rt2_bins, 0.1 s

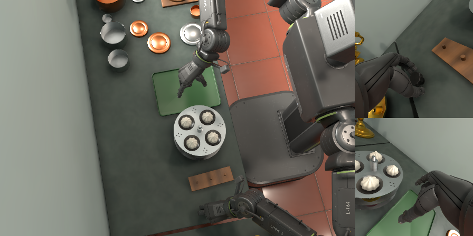R 426 -72 152, -6 25 -97, 97 24 0, 56, tips 12 -7 104, 12 86 105, 6 36 62, -9 34 55, -18 33 50. L 433 308 27, 0 0 -100, -100 0 0, 41, tips 13 -12 104, 20 -66 105, 5 -66 105, -8 -34 56, -18 -33 50. Base. Camera 561 362 1402, -5 -27 -96, -98 20 0

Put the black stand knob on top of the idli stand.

0 128 128 128 128 128 128 78 128 128 128 128 128 128 128 128 128 128 128 128 128 128 128 128 128 128 128 128 128 155 128 127 128 128 129 128 128 129 128 128 128 128 128 128 128 128 128 128
